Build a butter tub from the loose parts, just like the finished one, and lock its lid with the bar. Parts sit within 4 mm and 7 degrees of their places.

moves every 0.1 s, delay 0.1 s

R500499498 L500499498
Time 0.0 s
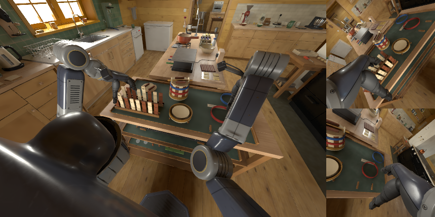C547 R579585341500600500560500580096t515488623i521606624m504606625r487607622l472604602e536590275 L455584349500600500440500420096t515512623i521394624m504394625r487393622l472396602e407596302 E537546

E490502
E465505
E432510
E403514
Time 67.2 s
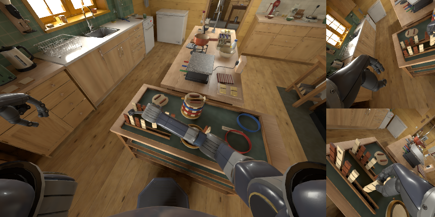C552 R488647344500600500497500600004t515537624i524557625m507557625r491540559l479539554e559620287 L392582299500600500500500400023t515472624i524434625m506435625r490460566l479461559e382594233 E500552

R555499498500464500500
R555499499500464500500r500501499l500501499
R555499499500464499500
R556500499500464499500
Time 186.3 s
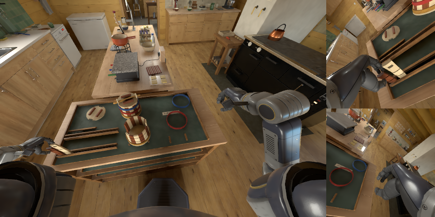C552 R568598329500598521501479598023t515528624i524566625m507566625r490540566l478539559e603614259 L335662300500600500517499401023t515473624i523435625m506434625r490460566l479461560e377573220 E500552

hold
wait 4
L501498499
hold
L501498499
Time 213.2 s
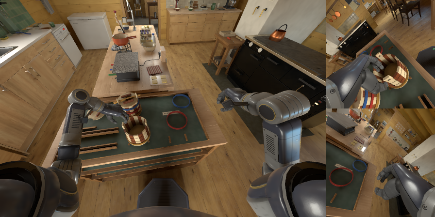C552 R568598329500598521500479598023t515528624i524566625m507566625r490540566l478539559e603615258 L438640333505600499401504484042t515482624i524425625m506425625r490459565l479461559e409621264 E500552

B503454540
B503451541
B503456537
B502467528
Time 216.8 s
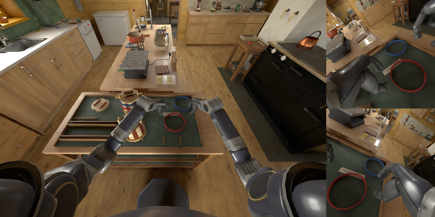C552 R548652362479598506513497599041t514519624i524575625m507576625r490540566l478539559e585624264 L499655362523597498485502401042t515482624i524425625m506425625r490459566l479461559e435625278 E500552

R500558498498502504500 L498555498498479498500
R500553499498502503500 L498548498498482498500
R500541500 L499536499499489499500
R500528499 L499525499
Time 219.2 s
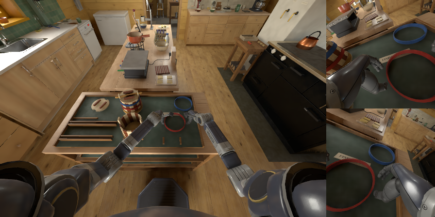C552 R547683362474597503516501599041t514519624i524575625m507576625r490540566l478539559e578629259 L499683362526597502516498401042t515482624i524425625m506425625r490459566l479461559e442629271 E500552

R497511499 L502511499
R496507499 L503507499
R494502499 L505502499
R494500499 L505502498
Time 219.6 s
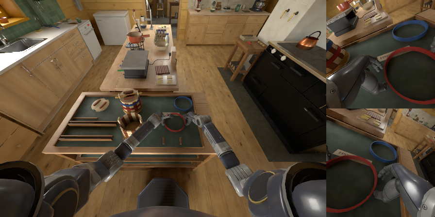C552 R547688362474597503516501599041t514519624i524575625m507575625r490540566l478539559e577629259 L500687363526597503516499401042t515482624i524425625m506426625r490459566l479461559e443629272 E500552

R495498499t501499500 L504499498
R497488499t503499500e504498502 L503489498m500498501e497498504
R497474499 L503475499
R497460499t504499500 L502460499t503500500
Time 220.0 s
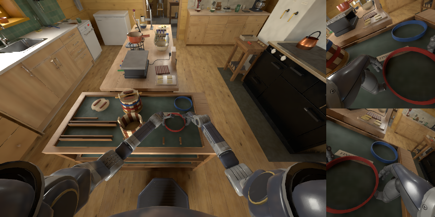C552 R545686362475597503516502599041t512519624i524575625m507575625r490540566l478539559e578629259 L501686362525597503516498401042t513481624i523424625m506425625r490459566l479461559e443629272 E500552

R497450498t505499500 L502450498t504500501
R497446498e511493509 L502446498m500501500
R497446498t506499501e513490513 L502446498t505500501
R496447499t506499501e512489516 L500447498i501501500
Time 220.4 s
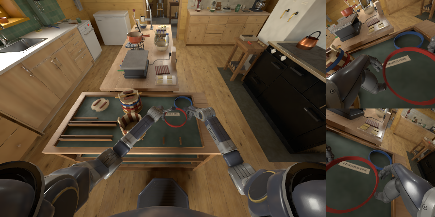C552 R546667362475597503516501599041t513519624i524575625m507575625r490540566l478539559e580628261 L501667363525597503516499401042t513481625i523424625m506424626r490459566l479461559e441628274 E500552

R492448498e510488519 L496447498
R480454495t506499501e506489521 L485453495t506501500
R467461491t507499500e500490522 L473462491
R455475488e493494520 L461476488i500502501
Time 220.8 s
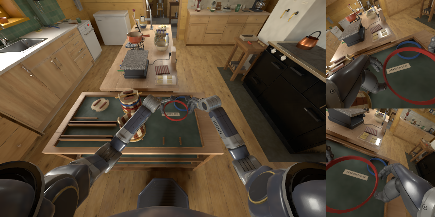C552 R542646362474597503516501599042t513518625i524575625m507575625r490540566l478539559e584623267 L497646362525597503516499401041t514481625i524424625m506425625r490459566l479461559e439625278 E500552

R448488486t507500500e487497519 L454488486t506501500
R445496486t507500500e483499518 L451496485i500502500
R445498486t508500500e481498519 L451498485t507501500
R445498486e479496520 L451499485
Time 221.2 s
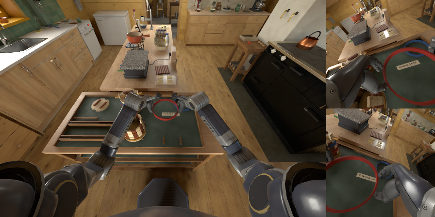C552 R524639357475597503516501599042t514518624i524575625m507575625r490540566l478539559e580622275 L478639357526597503516499401042t514482624i524425626m506425625r490459566l479461559e434628270 E500552

R446499486e477495521 L452500485
R446499486t508500501e475494521 L453500485
R446499485e473493521 L453500486t507500500
R446499485e470491521 L452499486
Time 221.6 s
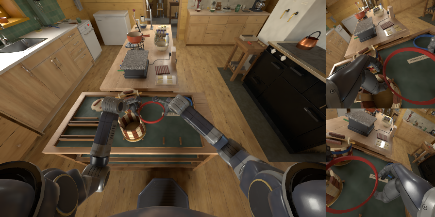C552 R502639352475597503516502599042t514518624i524575625m507575625r490540566l478539559e571620283 L456639352525597503516499401042t514482624i524425626m506425625r490459566l479461559e432632260 E500552

R446499486t509500500e467490520 L452500485
R446499486e464489519 L453500485
R449499486e464489516 L456500486t507500500i500501499
R462504489e473493509 L467505490
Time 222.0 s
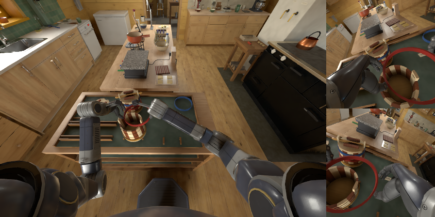C552 R480639346475597502516502599042t514519624i524575625m507575625r490540566l478539559e558616291 L435639346525597503516499401042t514482624i524425626m506425625r490459566l479461559e431633254 E500552

R476508493t509499500 L481510493
R489506496 L493507496
L501502497t508500501
hold
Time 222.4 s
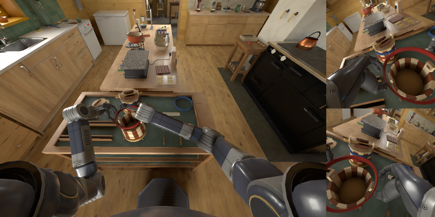C552 R469642344475597502516502599041t515519624i524575625m507575625r490540566l478539559e551614293 L424642344526597503516499401042t515482624i524425625m506425625r490459566l479461559e431633252 E500552

hold
R498499498 Lt507500500i500502500
hold
Li500502501
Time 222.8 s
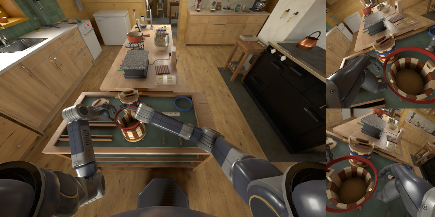C552 R469642344475597503516501599041t516519624i524575625m507575625r490540566l478539559e550614293 L423642344525597503516499401041t515481625i524425625m506425625r490459566l479461559e430633252 E500552

hold
Rt507499500
Li500501500
L505500499t506501500
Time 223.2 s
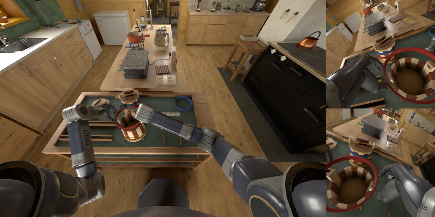C552 R469642344475597503516501599042t516519624i524575625m507575625r490540566l478539559e550614293 L423642344525597503516499401041t515481624i524425626m506425625r490459566l479461559e430633252 E500552

R500505498501500501500t506499501 L506505498
R501512498 L508511498501500500500i500501499
R501518498502500501500t506499501 L507517498502500500500
R500522498503501501500 L506522498502500500500
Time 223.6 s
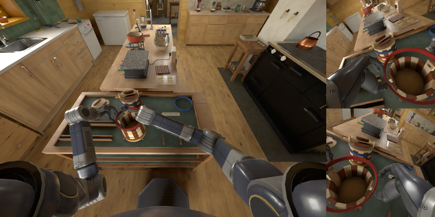C552 R469646344474597503516501599042t515518625i524575625m507575625r490540566l478539559e551616292 L424646344525597504516500401041t515482624i524425625m506425625r490459566l479461559e432633251 E500552

R499523497503501501500t507499500 L505524497503500500500
R499522497504500501500 L504523496504500500500
R499519497505500501500 L504519496505500500500
R499514496505500501500e502504494 L505516497505500500500
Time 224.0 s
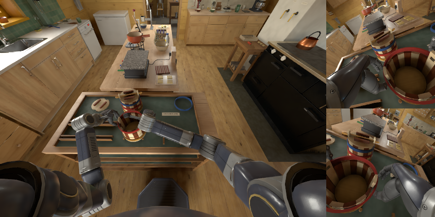C552 R470656343474596508516496599042t515518625i524575625m507575625r490540566l478539559e553620287 L424655343525597508516505401041t515482624i524425625m506425625r490459566l479461559e438635246 E500552

R499509497 L505511497
R499506498t507499500 L505507498501500499500i500500501
R499503499
R499501500 L505501500
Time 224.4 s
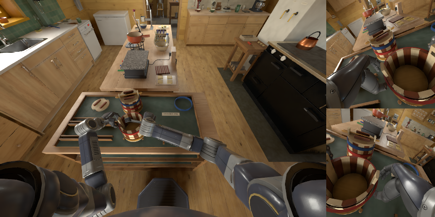C552 R470660343474596511516493598042t515518625i524575625m507575625r490540566l478539559e554621285 L424660343525596512516508402042t515481624i524425626m506425625r490459566l479461559e442636243 E500552

R500504500500500504500 L506500500499500503500i500500499
R501508500498500507500 L507499500498500506500
R499506499498500506500 L505499499498500504500
R497501498 L503500499
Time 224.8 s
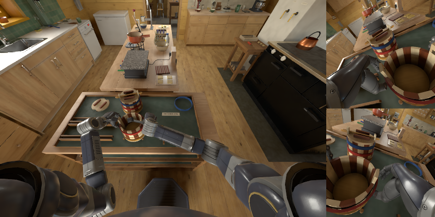C552 R470663344469595510516495599042t515518624i524575625m507575625r490540566l478539559e555623283 L425660343519598510516507401042t515481624i524425625m506425625r490459566l479461559e442636243 E500552

R495498498501501498500 L501504499501500497500
R495497499502501494500 L501508499502500494500
R497497499 L502507499501500495500
R499498500500500499500 L504503500500500497500t505501501
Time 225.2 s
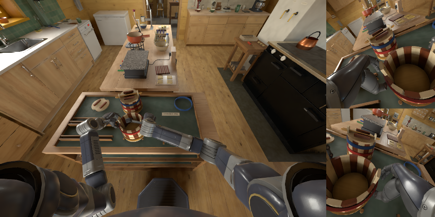C552 R469663344473596511516493598042t515518624i524576625m507575625r490540566l478539559e553622285 L424662344524597511516507402042t516482624i524424625m506425625r490459566l479461559e442636243 E500552

R499499500498500500500 L505502500498500499500
R499500500497500500500t506500500 L505503500496500500500i500501501
R499503499496500501500 L504505500495500500500
R498507499496500501500i500499500 L504508499496500499500t504500500
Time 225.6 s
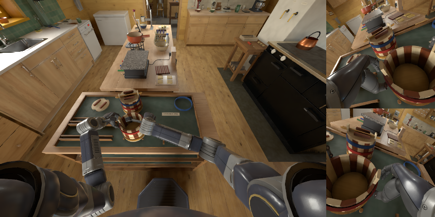C552 R469663344474596508516496599042t516519624i524576625m507575625r490540566l478539559e553621286 L424663344524597508516504401043t516482625i524425626m506425625r490459566l479461559e440635244 E500552

R498511499497500500500 L504513499497501499500
R498515499t505499500 L504517499
R499516499499500501500 L504516499499500500500t503499500
R500514498e500500500 L504514498
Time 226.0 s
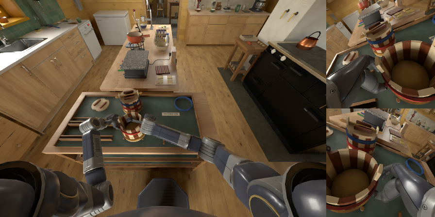C552 R469669344474596504516500599042t517518624i524575625m507575625r490540566l478539559e552621285 L424669344525597504516500401043t517482625i523425626m506425625r490459566l479461559e440635245 E500552

R500510499t503501500 L503510498
R500506500t502501500 L502507499t501499499i501501499
Lt500499499
Rt501502500 Lt499499499
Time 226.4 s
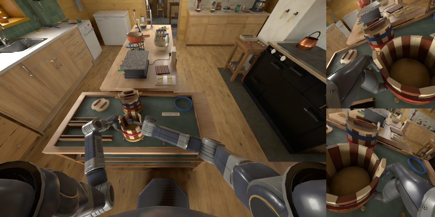C552 R469673344473596503516501599043t518517624i524575625m507575625r490540566l478539559e552622285 L424673344525597503516499401042t518482624i524425625m506425625r490459566l479461559e440635244 E500552

Lt499499500
Rt500502500 Lt499499500
Lt499499500
Rt500502500 Lt499499500
Rt500502500 Lt499500500
R504499499t500503500 L497499499
R508498499 L493498499i500499500
R507490499t500501500 L493490499
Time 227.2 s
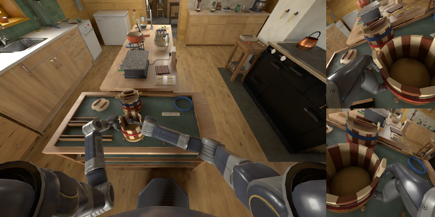C552 R470673344473596503516501599041t516519624i524575625m507575625r490540566l478539559e553622285 L424673344525597503516499401041t516481624i524426625m506425625r490459566l479461559e440635244 E500552

R503481499t499499500 L497480499
R501476499500500499500 L499475499
R500475499 L499475499
R499474499 L499476499499500499500
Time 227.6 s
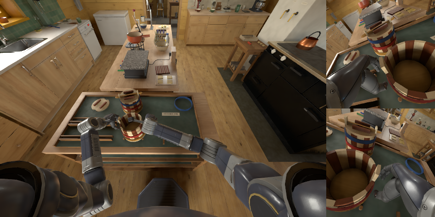C552 R471668343473596503516501599040t516520624i524575625m507575625r490540566l478539559e554622285 L422667344525597503516499401041t515481624i524425625m506425625r490459566l479461559e439635245 E500552

R499476499499500500500 L500477499
R495485499e495492510 L505485499
R491496499 L510495499
R494500499 L509500499
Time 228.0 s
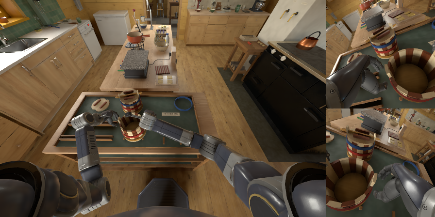C552 R470657343474596503516502599041t515519624i524575625m507575625r490540566l478539559e553619288 L422657344526597503516498401041t515481624i524425625m506425625r490459566l479461559e436635248 E500552

R498500499
hold
L501500499
hold
hold
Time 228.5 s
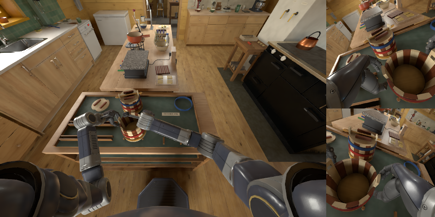C552 R468657344474597503516502599041t515519624i524575625m507575625r490540566l478539559e551618289 L424658344526596503516498401041t515481624i524425625m506425625r490459566l479461559e437635247 E500552

R502500499
R503500499 L502500499
hold
hold
hold
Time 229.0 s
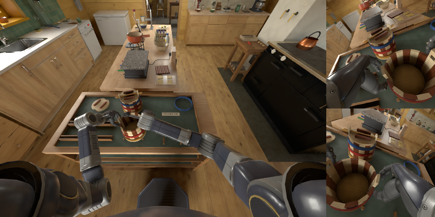C552 R468657344474597503516502599041t515519624i524575625m507575625r490540566l478539559e551619289 L425658344526596503516498401041t515481624i524425625m506425625r490459566l479461559e437635247 E500552

R501504499 L501503498
R501508499 L501507498
R501509498 L501509499
R501508499 L501508499
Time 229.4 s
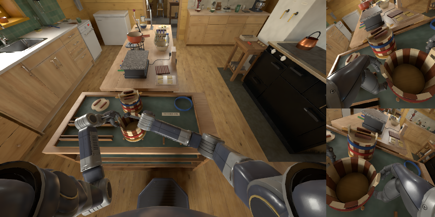C552 R468659344474597502516502599041t515519624i524575625m507575625r490540566l478539559e551619288 L425660343526596502516498401041t515481624i524425625m506425625r490459566l479461559e438635247 E500552

R501505499 L501504499
hold
hold
hold
hold
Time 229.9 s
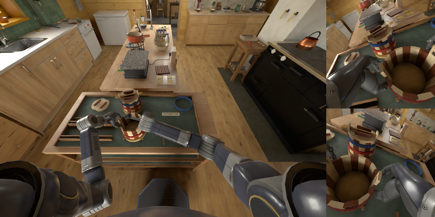C552 R468662343474597503516502599041t515519624i524575625m507575625r490540566l478539559e551620288 L425662343526596503516498401041t515481624i524425625m506425625r490459566l479461559e438635246 E500552

R501502499 L501502499
R501504499 L501504499
R501505499 L501505499
R501505499 L501505499
R501503499 L501503499
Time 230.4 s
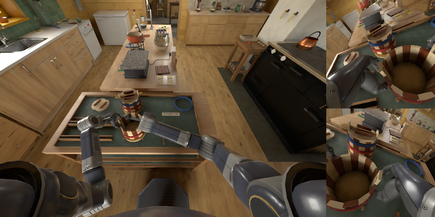C552 R468663343474596503516502599041t515519624i524575625m507575625r490540566l478539559e551620287 L425664344526596503516498401041t515481624i524425625m506425625r490459566l479461559e439635246 E500552

hold
hold
hold
hold
hold
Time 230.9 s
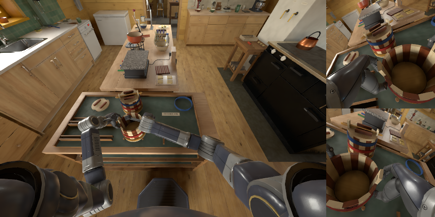C552 R468664343474597503516502599041t515519624i524575625m507575625r490540566l478539559e551620287 L425665344526596503516498401041t515481624i524425625m506425625r490459566l479461559e439635246 E500552

R500499499
hold
R501499499
hold
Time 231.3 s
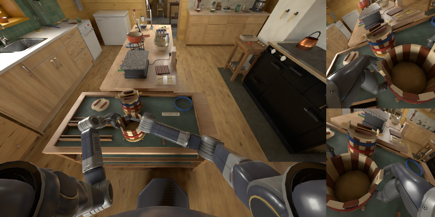C552 R468664343474597503516502599041t515519624i524575625m507575625r490540566l478539559e551620287 L425665344526596503516498401041t515481624i524425625m506425625r490459566l479461559e439635246 E500552

L501500499
R501502499 L501502499
R501504499 L501504499
R501506499 L501505499
R501505499 L501505499
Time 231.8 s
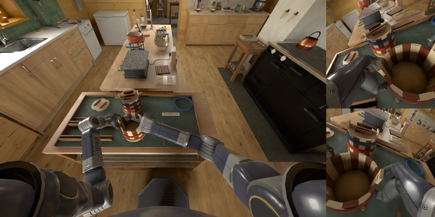C552 R468665344474597503516502599041t515519624i524575625m507575625r490540566l478539559e551620287 L425666344526596502516498401041t515481624i524425625m506425625r490459566l479461559e439635245 E500552

R501503499 L501503499
hold
hold
hold
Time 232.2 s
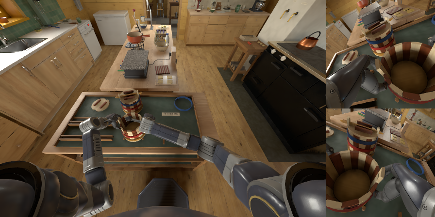C552 R468667344474597503516502599041t515519624i524575625m507575625r490540566l478539559e551621286 L425667344526596502516498401041t515481624i524425625m506425625r490459566l479461559e439635245 E500552

hold
R501501499 L500502499
R501504499 L500504499
R501506499 L501505499
R500505499 L501505499
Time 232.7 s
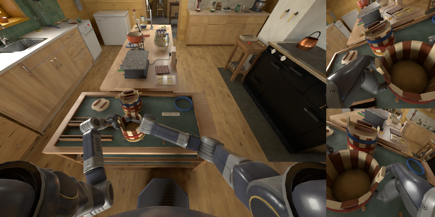C552 R468668344474597503516502599041t515519624i524575625m507575625r490540566l478539559e551621286 L425669344526596503516498401041t515481624i524425625m506425625r490459566l479461559e440635245 E500552

R501503499
hold
R501501499 Lt499501501
Rt499499500
hold
